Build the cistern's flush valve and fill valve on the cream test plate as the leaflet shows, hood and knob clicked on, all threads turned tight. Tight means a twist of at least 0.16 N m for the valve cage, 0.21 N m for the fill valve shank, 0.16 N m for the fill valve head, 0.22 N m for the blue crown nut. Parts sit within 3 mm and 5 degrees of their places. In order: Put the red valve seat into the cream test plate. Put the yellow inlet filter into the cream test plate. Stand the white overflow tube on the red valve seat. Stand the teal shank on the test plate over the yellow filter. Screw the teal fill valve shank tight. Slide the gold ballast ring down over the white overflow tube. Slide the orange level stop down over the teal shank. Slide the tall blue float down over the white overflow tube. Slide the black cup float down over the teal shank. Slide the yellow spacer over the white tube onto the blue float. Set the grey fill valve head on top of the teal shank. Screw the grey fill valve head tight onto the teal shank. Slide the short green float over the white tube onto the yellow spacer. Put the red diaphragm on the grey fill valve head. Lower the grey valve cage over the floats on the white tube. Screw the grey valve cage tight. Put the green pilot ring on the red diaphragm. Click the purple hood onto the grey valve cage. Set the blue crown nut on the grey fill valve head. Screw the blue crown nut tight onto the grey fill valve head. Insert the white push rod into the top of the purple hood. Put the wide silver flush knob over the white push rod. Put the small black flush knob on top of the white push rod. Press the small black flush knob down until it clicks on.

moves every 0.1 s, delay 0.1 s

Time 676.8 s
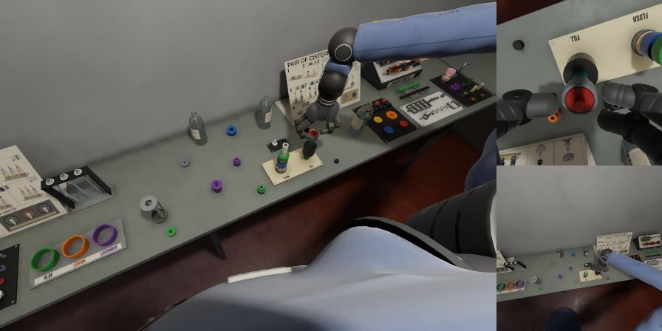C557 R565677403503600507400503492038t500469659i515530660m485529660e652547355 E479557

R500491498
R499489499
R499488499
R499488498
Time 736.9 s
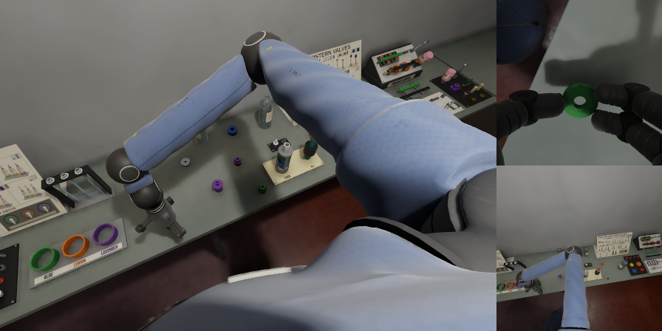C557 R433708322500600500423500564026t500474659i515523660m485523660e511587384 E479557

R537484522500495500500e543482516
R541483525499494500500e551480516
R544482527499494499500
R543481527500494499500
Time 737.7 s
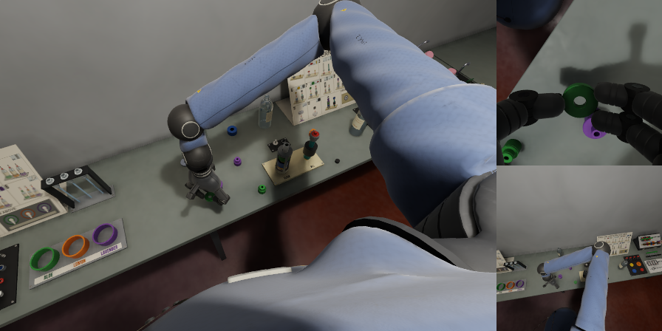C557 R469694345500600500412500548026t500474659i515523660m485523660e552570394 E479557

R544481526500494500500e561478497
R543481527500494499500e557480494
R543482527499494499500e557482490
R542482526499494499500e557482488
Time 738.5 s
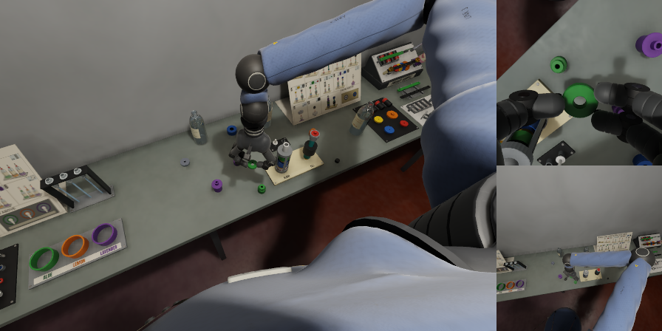C557 R507678369500600498405500531026t500474659i515523660m485523660e602552387 E479557

R543482527500493500500e548487476
R543483527500494500500e546487475
R544485527500494499500
R544487528500494499500
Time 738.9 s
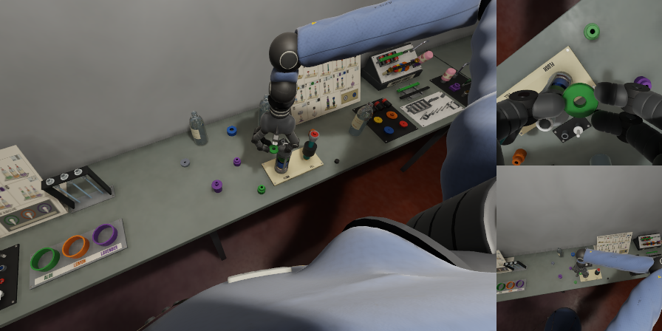C557 R526672382500600498402500521026t500474659i515523660m485523660e623547377 E479557

R545489528500494499500
R544490528501494499500
R545491528501493499500e530495476
R545492528500493499500e526496478
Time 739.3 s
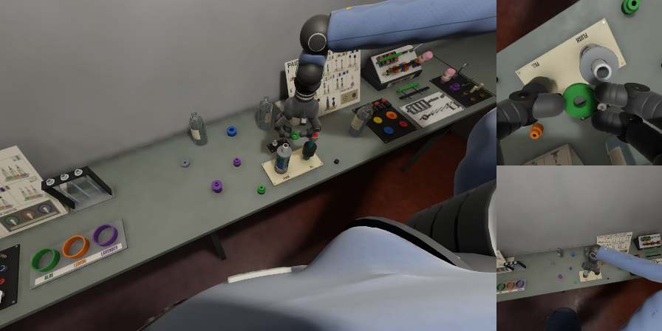C557 R546668395500600498401501512026t500474659i515523660m485523660e639545366 E479557

R540492525500494499500e522498481
R533493520500495499500
R523495514501497499500
R513496509501498499500
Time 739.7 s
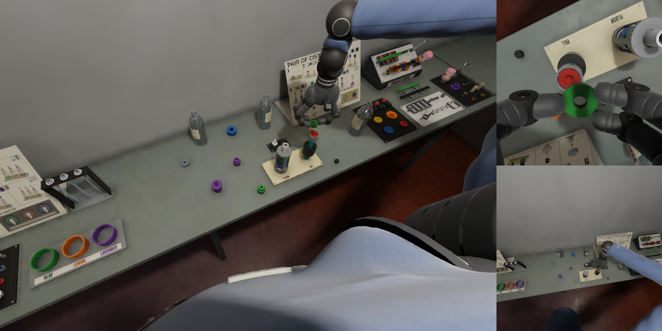C557 R563665406501600497400501503026t500474659i515523660m485523660e649543358 E479557

R505496504
hold
hold
hold
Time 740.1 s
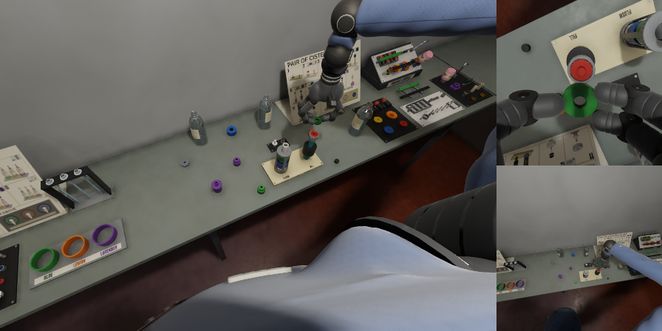C557 R565664408501600498400501501026t500474659i515523660m485523660e651543356 E479557

R500499498
hold
R499500497
R499501496
R499505494
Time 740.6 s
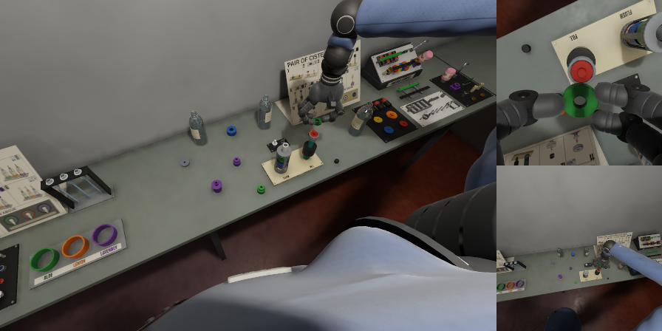C557 R565665407501600498400502501026t500474659i515523660m485523660e651543356 E479557

R499509491
R499512489
R499512489501501499500
R499509491
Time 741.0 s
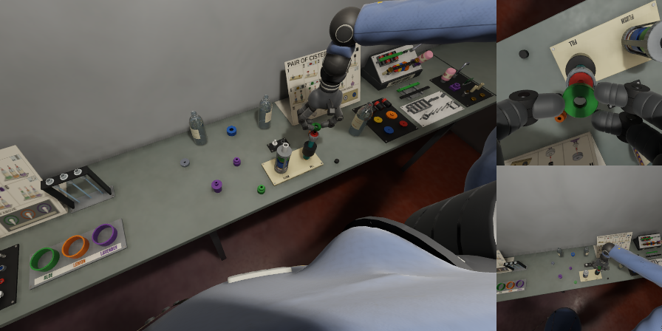C557 R565669404502600498400502502026t500474659i515523660m485523660e651545356 E479557

R499506494
hold
R499500498
hold
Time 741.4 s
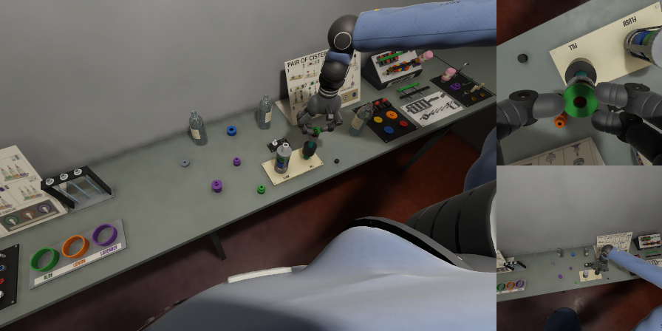C557 R565672402503600498400503502026t500474659i515523660m485523660e651546356 E479557

Rt500504497
hold
hold
hold
R499497498
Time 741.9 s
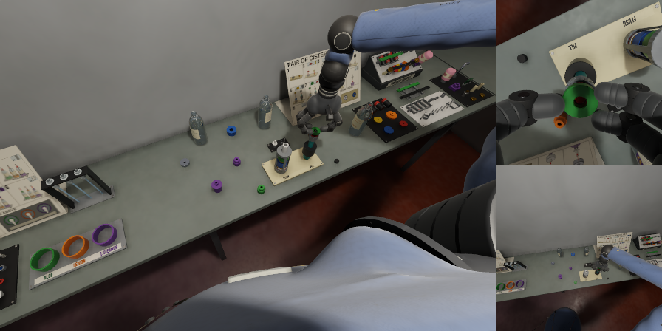C557 R565672402502600498400502502026t500475658i515523660m485523660e651546356 E479557

hold
hold
hold
R500499499501500501500
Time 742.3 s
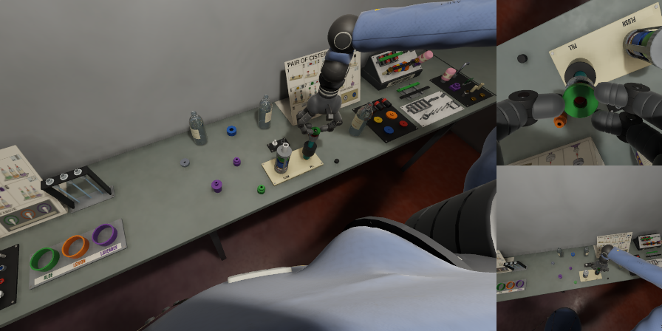C557 R565672402502600498400502502026t500475658i515523660m485523660e651546356 E479557

R500499499502499502500
hold
R500498499501500500500
hold
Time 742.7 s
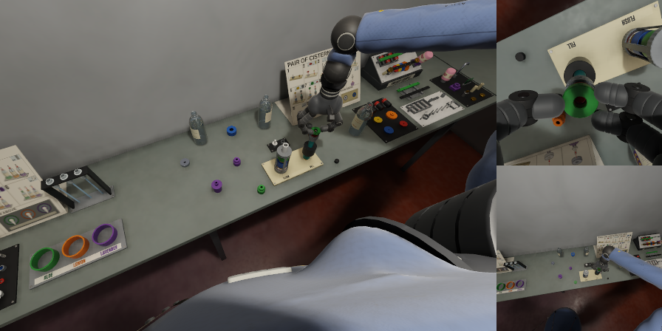C557 R565672402501600500400501502026t500475658i515523660m485523660e652546355 E479557

hold
R499499499
R499501498501500501500
R499504498
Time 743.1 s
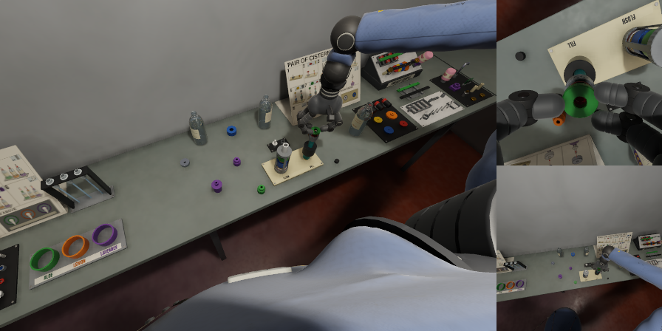C557 R565672403501600500400501502026t500475658i515523660m485523660e652546355 E479557

R500506498
R499506499e499500501
R499505499
hold
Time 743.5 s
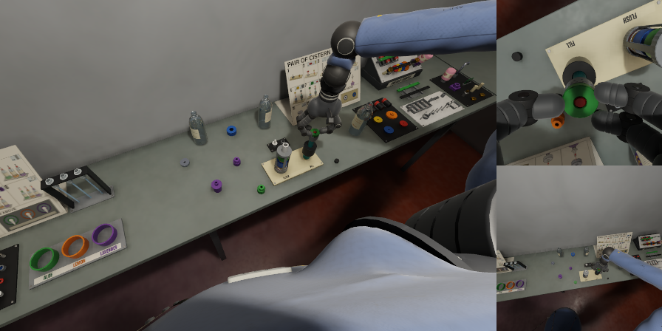C557 R565675403500600501400500502026t500475658i515523660m485523660e652546355 E479557

hold
hold
Rt500502499i500498499m500498499
Rt500500501i500499500m500499500
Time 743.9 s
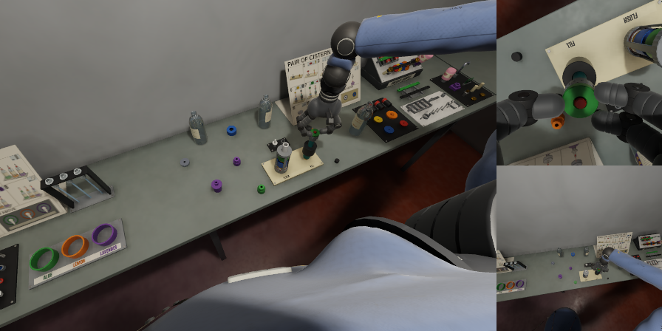C557 R565675402500600501400500502026t500475658i515523660m485523660e652546355 E479557

Rt500498500i500502500m500502500
Rt500497500i500503500m500503500
Rt500495500i500506500m500506500
Rt500493500i500508500m500508500
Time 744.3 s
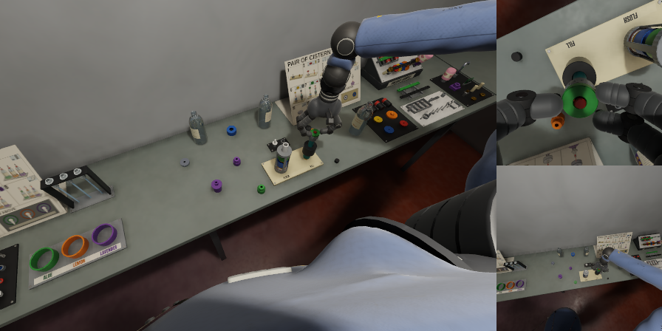C557 R565675402500600501400500502031t500472658i515525660m485525660e652546355 E479557

hold
hold
hold
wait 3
R499495499
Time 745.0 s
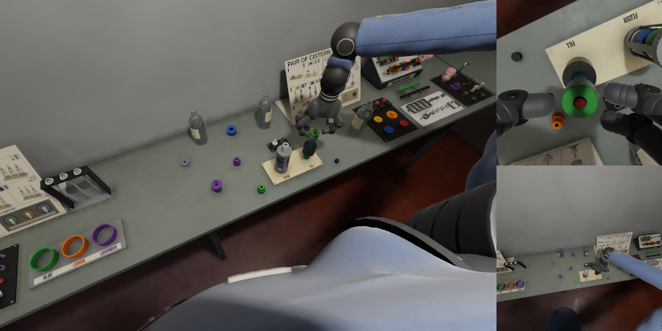C557 R565675402500600501400500502044t500466658i515532660m485533660e652546355 E479557

R499492499
R499490498
R499490498
R499490499
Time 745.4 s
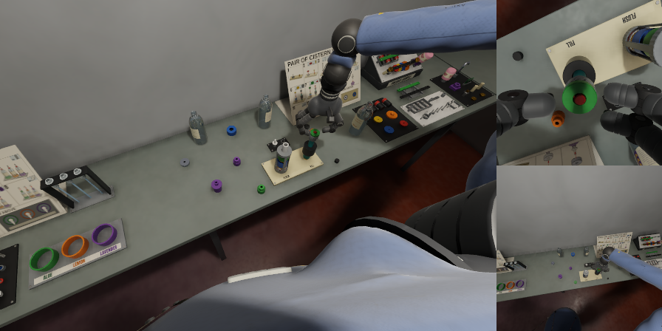C557 R565673402500600501400500502044t500466658i515532660m485533660e653546354 E479557

R499491499
R499494499
hold
hold
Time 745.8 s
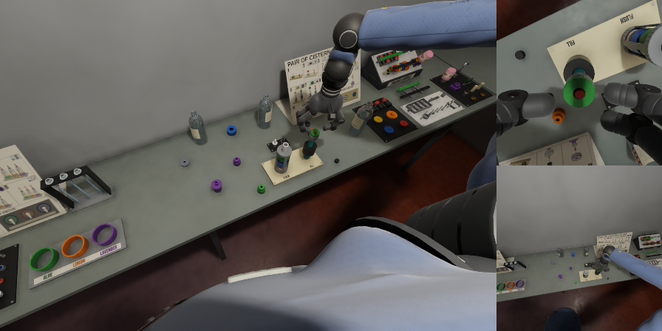C557 R565670403500600501400500502044t500466658i515532660m485533660e653545354 E479557

Rt500500501
R500498498t500494508i500507507m500507507
Rt500477517i500525516m500525516
Rt500458518i500544518m500544518
Rt500457510i500547509m500547509
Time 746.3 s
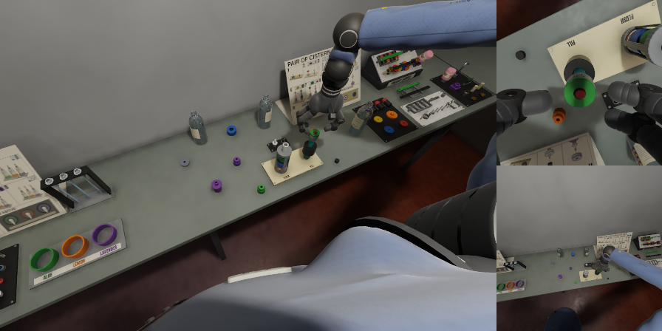C557 R565670402500600501400500502063t500457668i515543669m485543669e653545354 E479557

hold
Rt500483497i500514498
Rt500491498
Rt500495499i500501500m500501500
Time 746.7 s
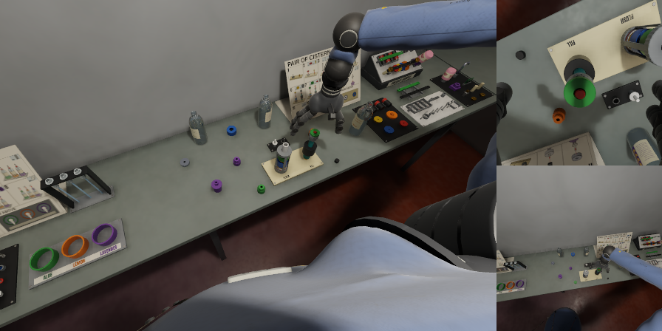C557 R565670403500600501400500502152t500413678i515590678m485589678e653545354 E479557

hold
R498498498t500505500i500495500m500495500
R495497497t500512500i500488500m500487500
R490495495t500511500i500488500m500488500
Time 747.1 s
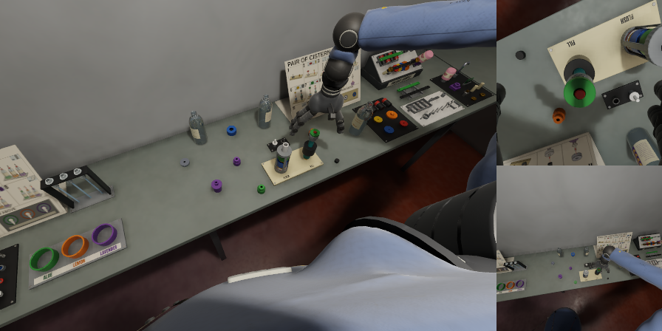C557 R565670402500600501400500502152t500410677i515589678m485589678e653545354 E479557

R482492492t500510500i500489500m500489500
R475489489t500507500i500489500m500489500
R468488487t500506500i500489500m500489500e484495515
R462489485t500506500i500489500m500489500e479494519
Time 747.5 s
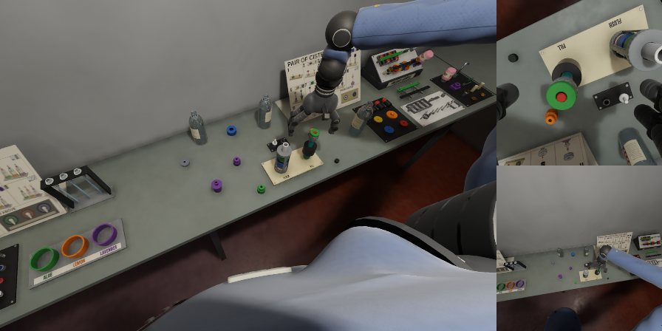C557 R558667400500600501400500502127t500424677i515573678m485572678e650544357 E479557

R460492484t500507500i500489500m500489500e476496521
R460496483t500507500i500489500m500488500e475497521
R460498483t500508500i500489500m500488500
R460500483t500509500i500489500m500488500
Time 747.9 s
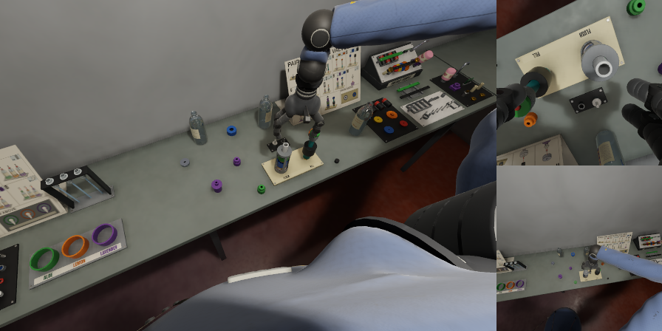C557 R542665393500600502400500502104t500432677i515559678m485558678e639542367 E479557

R460500484t500509500i500488500m500488500
R460501483t500509500i500488500m500488500e469501520
R460504483t500509500i500488500m500489500e466503520
R461507484t500509500i500495500m500495500e465507519
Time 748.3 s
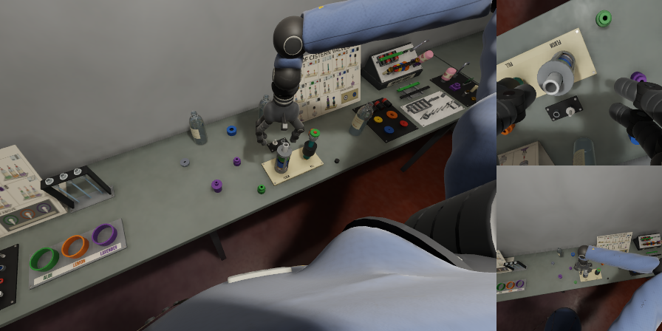C557 R524665386500600501400500502079t500443677i515545678m485544678e624542377 E479557

R463512485t500511500i500495500m500496500e467510517
R464516485t500511500e466511516
R465518485499500500500t500502500i500499500m500499500
R465518486t500503499i500496499m500496499
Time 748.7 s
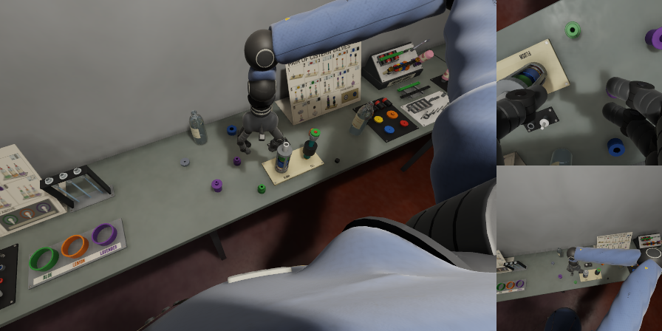C557 R508671380500600501400500502059t500456677i515538679m485537678e607544385 E479557

R465519485t500504500i500499500m500499500
R464519485t500503499i500498499m500499499e464516511
R465519485t500506499i500496499m500497499e463516509
R465519485t500502500i500499500m500499500e465516508
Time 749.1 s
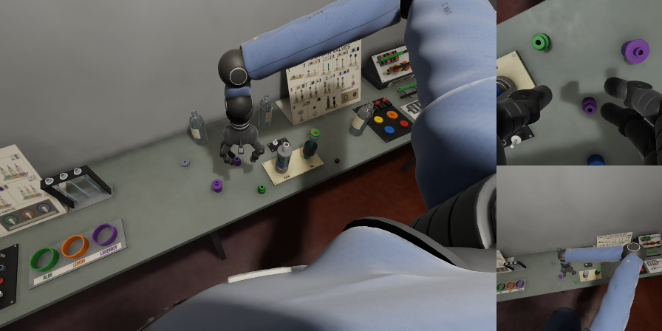C557 R493680374501600500400501502054t500459677i515536678m485535678e589551391 E479557

R465519485t500504499i500498500m500498500e464519506
R466519486t500500501i500502501m500502501e467519505
R469516488e469516503
R474514489t500499500i500502500e475513502
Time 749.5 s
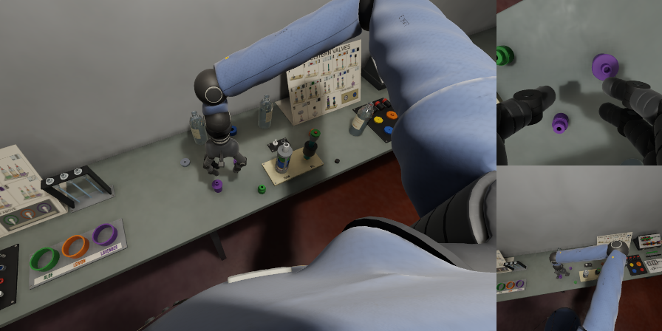C557 R478689368501600500400501502048t500463676i515534678m485534678e571559394 E479557

R482509491
R489505494m500501500
hold
hold
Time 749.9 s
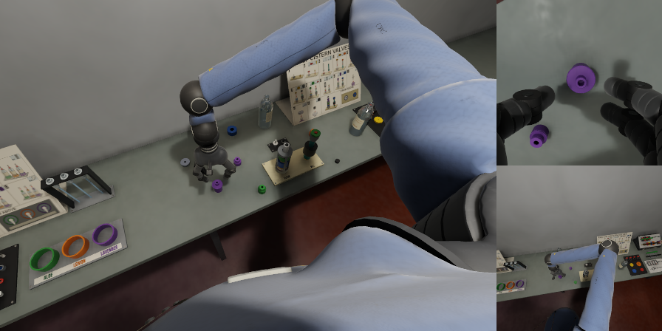C557 R469694365501600500400501502051t500462676i515536678m485535678e562563395 E479557

R499499499
hold
hold
hold
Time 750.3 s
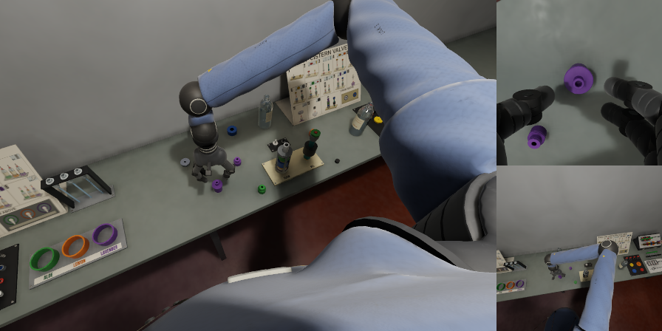C557 R469694365500600500400500502051t500462676i515536678m485536678e561564395 E479557

R500503499
R501508499
R501516499
R500522500
R499526500e500517498
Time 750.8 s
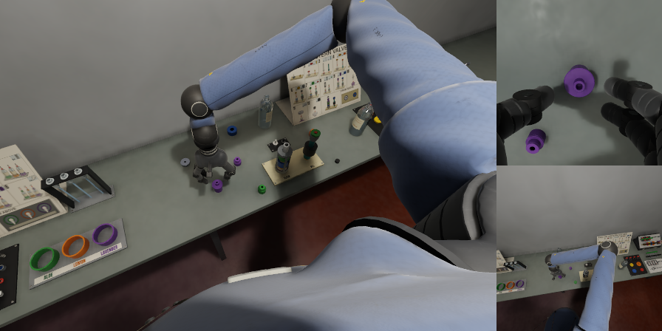C557 R469699365500600500400500502051t500462676i515536678m485536678e561567395 E479557

R499526499e499516498
R499522499e500514498
R500517498
R500511498
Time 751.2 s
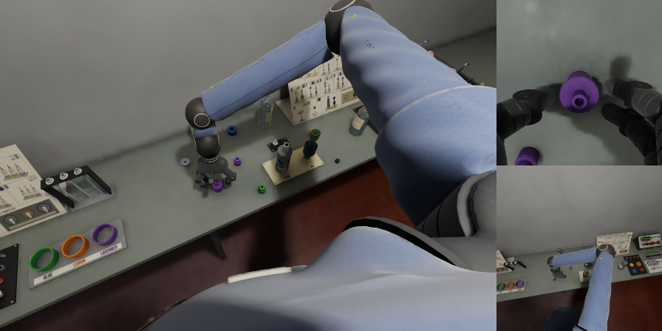C557 R469710365500600500400500502051t500462676i515536678m485536678e560573394 E479557

R500505499
R499501499
hold
hold
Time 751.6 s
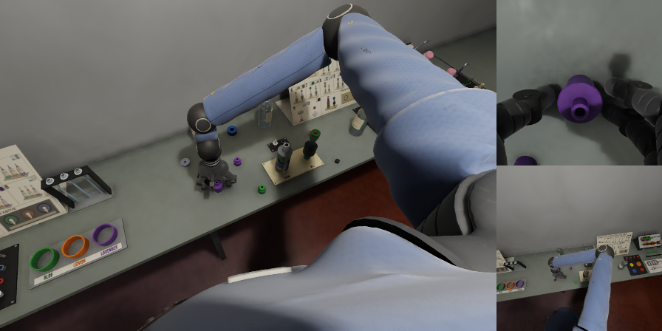C557 R469714365500600500400500502051t500462676i515536678m485536678e559576393 E479557

hold
Rt500504500i500495500m500495500
hold
Rt500504500m500495500
Rt500504500i500495500m500495500
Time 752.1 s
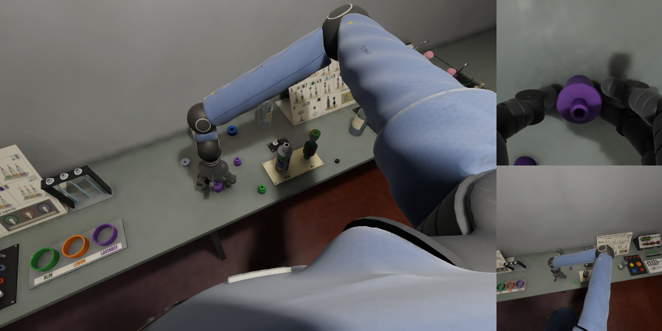C557 R469714365500600500400500502044t500465676i515532678m485532678e559576393 E479557

Rt500504500m500495500
Rt500504500i500496500m500495500
Rt500504500i500496500m500495500
Rt500504500i500496500m500495500
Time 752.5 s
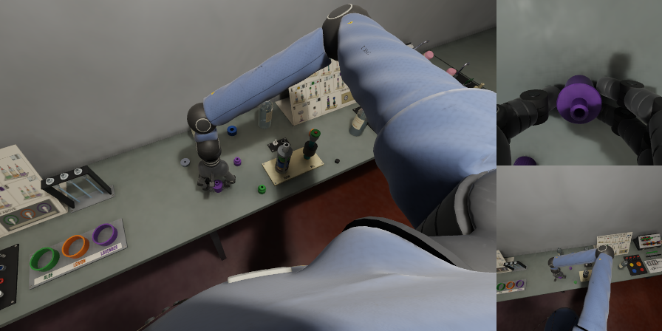C557 R469714365500600500400500502034t500470676i515527678m485526678e559576393 E479557

Rt500504500i500496500m500495500
Rt500501500i500496500m500495500
Ri500499500m500499500
Rt500504499i500498499m500498499
Rt500506499m500498499
Ri500497499m500496499
R500497499i500496499
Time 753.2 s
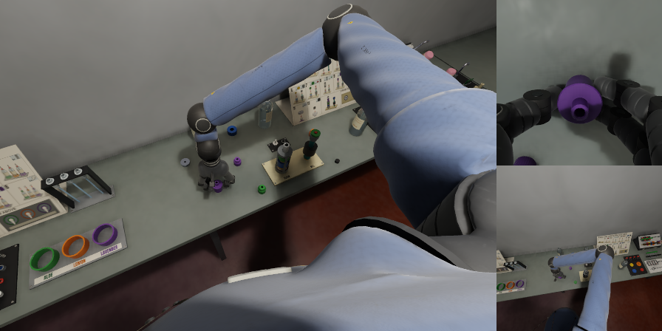C557 R469714365500600500400500502028t500473676i515524678m485522678e559576393 E479557

R500493499
R499486499
R499477498
R500475499500500500500
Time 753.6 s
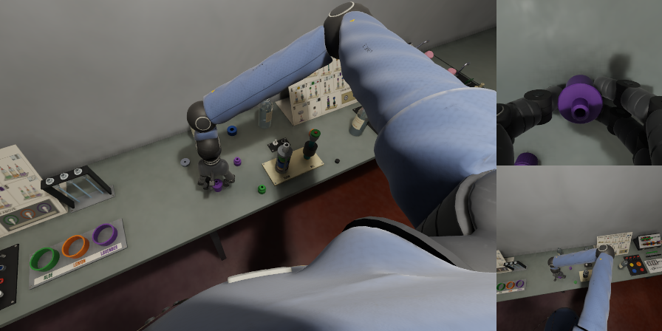C557 R469711365500600500400500502028t500473677i515524678m485522678e560575393 E479557

R500480499e504486502
R499487499
hold
hold
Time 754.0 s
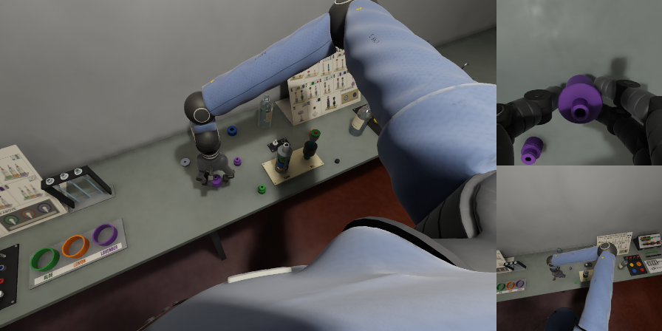C557 R469703365500600500400500502028t500473677i515524678m485522678e561569394 E479557

hold
hold
hold
R505495500
R511491503500499500500
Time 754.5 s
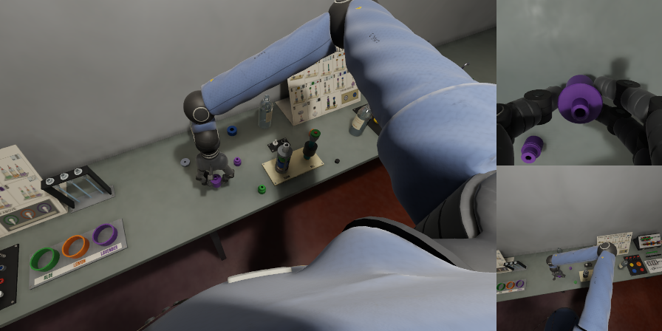C557 R469703365500600500400500502028t500473677i515524678m485522678e561569394 E479557

R519485507500497500500
R528480510500496500500
R535474514500496500500e542476497
R540471516500495499500
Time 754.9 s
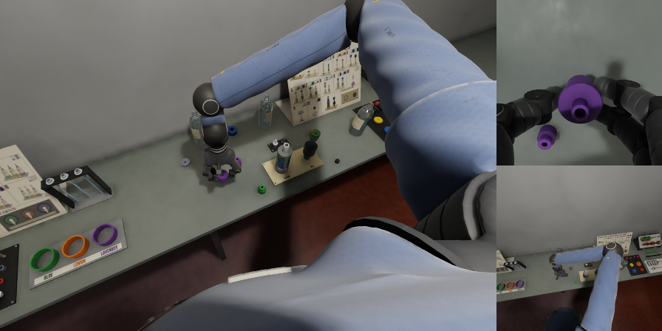C557 R478697368500600500400500498028t500473677i515524678m485522678e571564394 E479557

R542470516500495499500
R542470517501495499500
R542470517500494499500e549476487
R542470516500494499500e548478484
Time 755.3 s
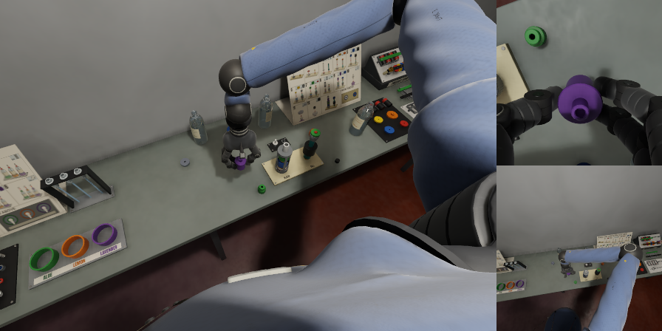C557 R496684376500600501400500491028t500473677i515524678m485522678e592553390 E479557

R542470516501495499500
R542470516500495499500e548482479
R541471517500495499500e544482478
R541472517500495499500e544485476
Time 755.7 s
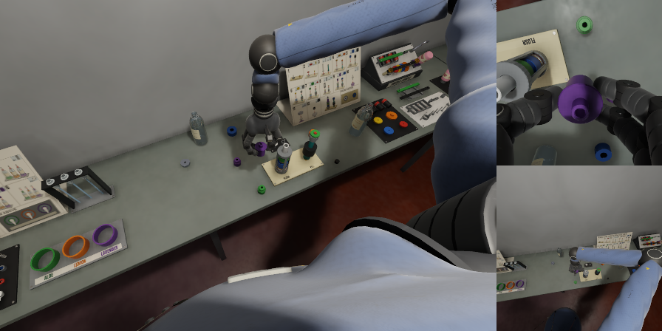C557 R515672384500600501402500482028t500473677i515524678m485522678e613544382 E479557

R537474515501495499500e538488477
R531479512501496499500e531492480
R521485508500497499500e521495486
R513490505
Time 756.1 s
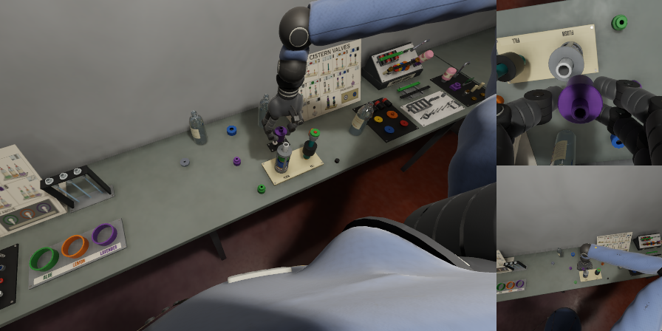C557 R531660391500600502403501475028t500473677i515524678m485522678e630538373 E479557

R506495502
hold
hold
R500502497t500507498i500496499m500495498
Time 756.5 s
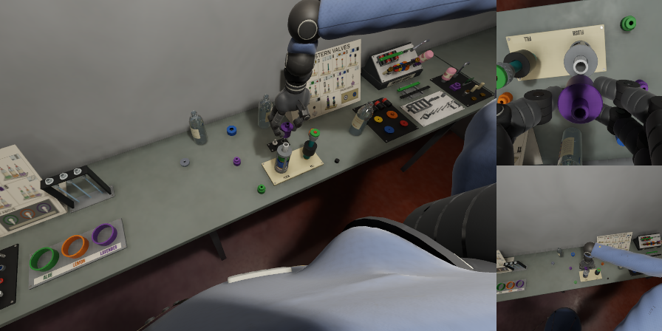C557 R535658393501600502404501474028t500473677i515524678m485522678e633537370 E479557

R501506494t500511496i500492498m500491497
R502512490501499500500t500515495i500489497m500489496
R503516488m500489496
R502514490t500514495i500489497m500488496
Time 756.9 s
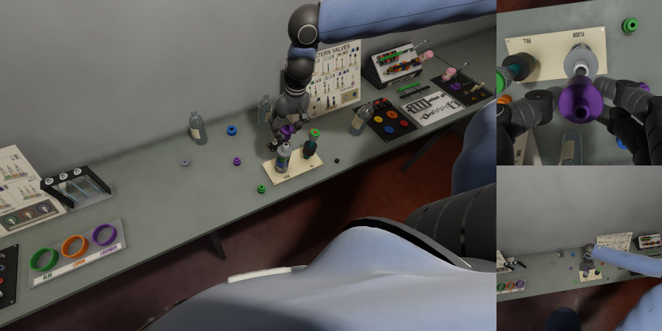C557 R535662391501600502404501473026t500474676i515524678m485522678e633538370 E479557

R500508495
R499503497
hold
hold
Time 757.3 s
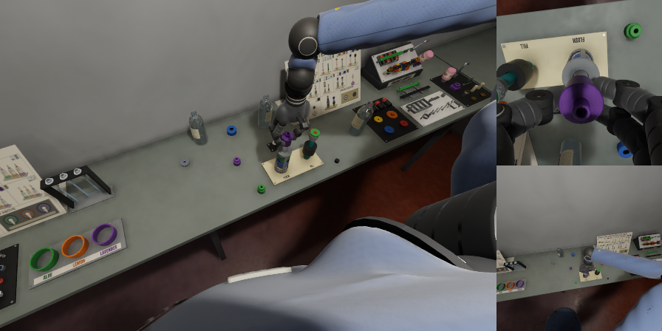C557 R536666389501600502404501473025t500475676i515524678m485521678e634541370 E479557

hold
R501499498499500501500
R501499499497500502500
hold
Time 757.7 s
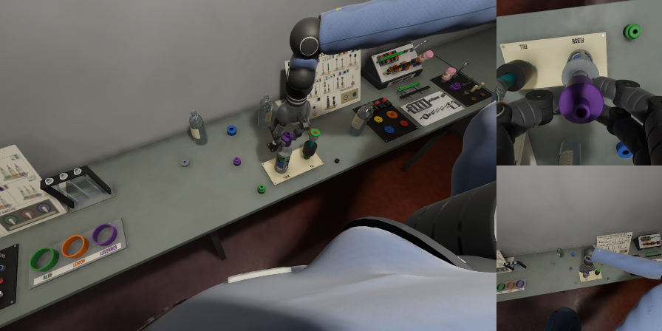C557 R537666389500600501404500473025t500475676i515524678m485521678e634541370 E479557

hold
hold
R499499498
R499501498
R499505498
